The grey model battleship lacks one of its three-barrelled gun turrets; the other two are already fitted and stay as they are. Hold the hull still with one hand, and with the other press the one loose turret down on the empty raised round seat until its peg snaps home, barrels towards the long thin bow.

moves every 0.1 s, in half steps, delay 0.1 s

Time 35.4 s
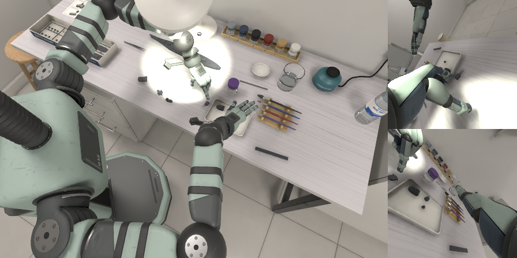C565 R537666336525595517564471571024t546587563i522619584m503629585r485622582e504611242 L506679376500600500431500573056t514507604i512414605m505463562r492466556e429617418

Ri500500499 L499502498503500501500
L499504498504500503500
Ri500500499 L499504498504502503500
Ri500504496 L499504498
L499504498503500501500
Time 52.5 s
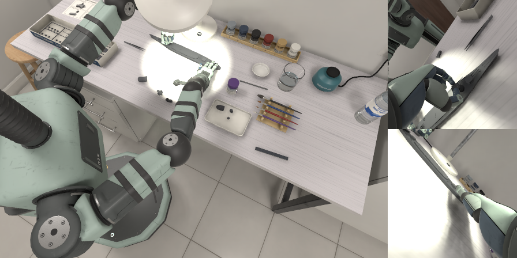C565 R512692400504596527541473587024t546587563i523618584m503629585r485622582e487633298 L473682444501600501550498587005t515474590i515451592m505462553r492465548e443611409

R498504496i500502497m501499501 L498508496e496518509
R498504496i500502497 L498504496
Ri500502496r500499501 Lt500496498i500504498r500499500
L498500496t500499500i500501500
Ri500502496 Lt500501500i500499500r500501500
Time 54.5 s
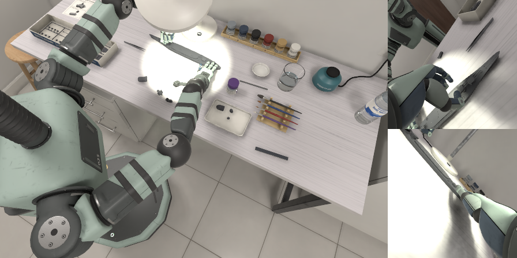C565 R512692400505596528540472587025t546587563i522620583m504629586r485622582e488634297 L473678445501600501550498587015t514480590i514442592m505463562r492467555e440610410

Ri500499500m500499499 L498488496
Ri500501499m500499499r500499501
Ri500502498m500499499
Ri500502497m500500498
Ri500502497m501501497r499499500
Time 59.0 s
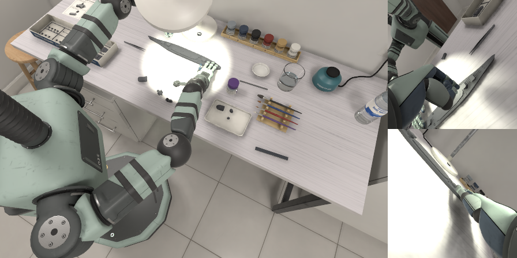C565 R512692400505596528540473587024t546587563i522620581m504627588r485620583e488633297 L473672446501600501546499589000t518463567i514459605m505463563r492466555e438611412

R497474495m500497503r500501500 L492462486500474500500
R496472493m500502498r500502498 L491458480500472500500
R492464486m500503496 L491458475500470500500
R490450478 L489458472500468500500
R486442465r500499500 L486462466500468500500
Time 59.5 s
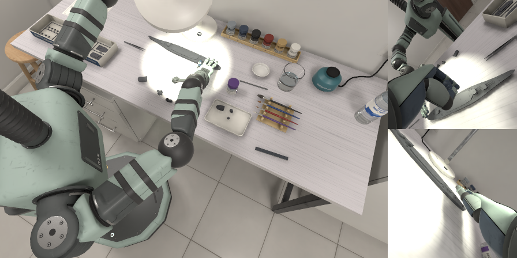C565 R510683398504596527541473587025t546587563i522620581m504628587r485619585e490627294 L472662442500600501521499598000t518463567i514459605m505463563r492466555e430598411

R480442454m500501499r500499500e530468454 L486466462500468500500
R475446445r500503496e531472447 L485470460500468500500
R471452438r500504495e528470446 L485472460500470500500
R471460438e523472447 L486476462500472500500
R474470443501500502500e518476454 L488482465500476500500
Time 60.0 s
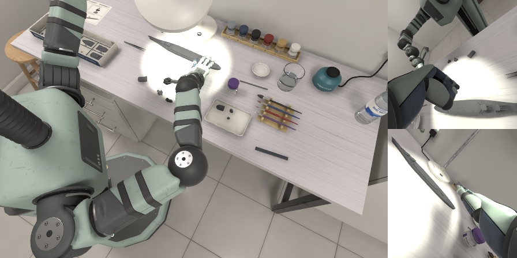C565 R504670383505596527541473587025t546587563i522620581m504629586r486619585e498618280 L468654432500600502493498600000t518463567i514459605m505463563r492466555e417585408

R480480459e512484467 L491488475500482500500
R487486471500500500500 L493492483500488500500
R491492484 L495496491
hold
hold
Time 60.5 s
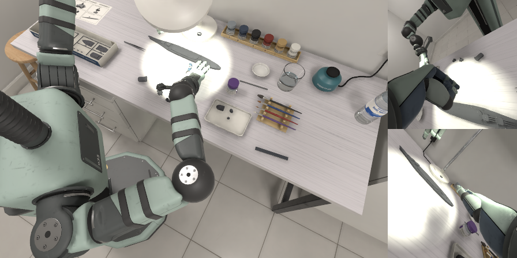C565 R501667377504596528541473587025t546587563i522620581m504629586r486619585e500615274 L467652429500600502483498599000t518463567i514459605m505463563r492466555e412582406

hold
R499500498 Lt500499504i500495501m500500501
Lt499504521i499481504m500499515r500501508
Lt497523535i500464502m499482534r499496528
Lt496543532i503459499m498463539r498469545
Rr500499500 Lt497542518m499454529r497447538
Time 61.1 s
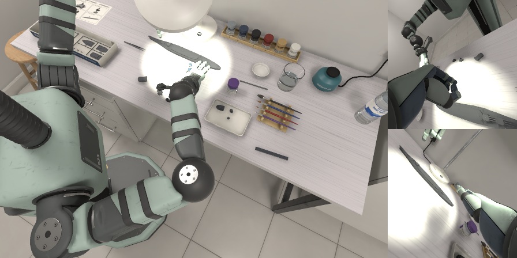C565 R501667377504596528541473587025t546587563i522620581m504629586r486619585e500615274 L467652429500600502483498599028t515480601i514430608m504450594r491463583e413582406

Rr500502497 Li504481496m500462511r498452521
Lt499513497m500478501r501468503
Li501496499m500490499r501486498
hold
hold
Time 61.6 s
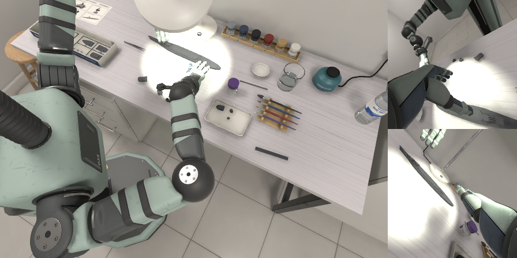C565 R501667377504596528541473587025t546587563i522620581m504629586r486619586e500615274 L467652429500600502483498599081t513510603i518412604m503411605r489411602e413582406

Lt500501500r500499500
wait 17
Rr500499500
Rr500502497
hold
hold
hold
hold
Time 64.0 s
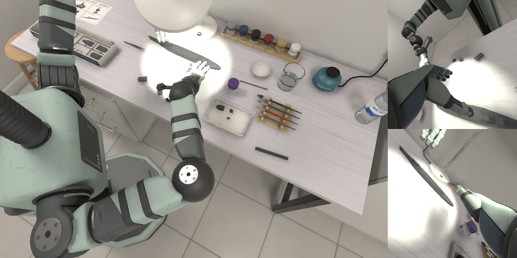C565 R501667377504596528541473587025t546587563i522620581m504629586r486619585e500615274 L467652429500600502483498599081t513511603i518411604m503411605r489410602e413582406

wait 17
Rr500499500
Rr499502497
hold
hold
hold
Rr500503496
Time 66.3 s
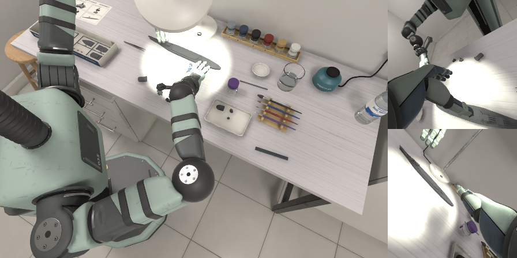C565 R501667377504596528541473587025t546587563i522620581m504629586r485619586e500615274 L467652429500600502483498599081t513511603i518411604m503411605r489410602e413582406

hold
hold
hold
hold
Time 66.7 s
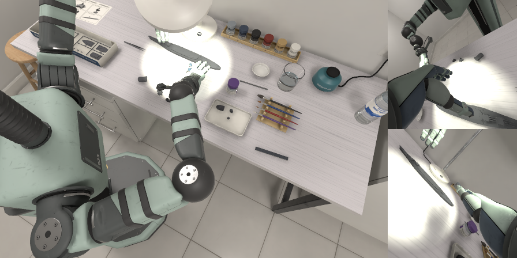C565 R501667377504596528541473587025t546587563i522620581m504629586r485619585e500615274 L467652429500600502483498599081t513511603i518411604m503411605r489410602e413582406

hold
hold
hold
hold
hold
hold
Rr500499500
Rr500502497
hold
hold
hold
hold
hold
hold
hold
hold
hold
hold
hold
hold
hold
hold
hold
hold
hold
hold
hold
hold
hold
Rr500499500
Rr500502497
hold
hold
hold
hold
hold
hold
hold
hold
hold
hold
hold
hold
hold
hold
hold
hold
hold
hold
hold
hold
hold
Rr500499500
Rr499502497
hold
hold
hold
Rr500503496
hold
hold
hold
hold
hold
hold
hold
hold
hold
hold
hold
Rr500499500
Rr500502497
hold
hold
hold
hold
hold
hold
hold
hold
hold
hold
hold
hold
hold
hold
hold
hold
hold
hold
hold
hold
hold
Rr500499500
Rr500502497
hold
hold
hold
hold
hold
hold
hold
hold
hold
hold
hold
hold
hold
hold
hold
hold
hold
hold
hold
hold
Rr500499500
Rr500502497
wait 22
Rr500499500
Rr499502497
done
